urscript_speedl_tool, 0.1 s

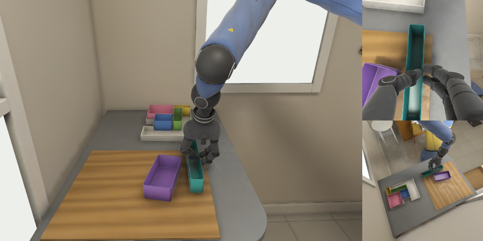R 66 445 714, 0 94 35, 100 -1 2, 0, tips 0 -11 175, 15 9 177, -15 9 177. Base. Camera 506, 0 40 92, 100 -1 0

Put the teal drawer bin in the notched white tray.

speedl(in_tool([0.053, 0.002, -0.082, 0.00, 0.00, 0.00]), a=5)
rq_move(255)
set_thumb([0.000, 0.000, 0.000])
set_index([0.000, 0.000, 0.000])
set_middle([0.000, 0.000, 0.000])
set_base([0.000, 0.000, 0.00])
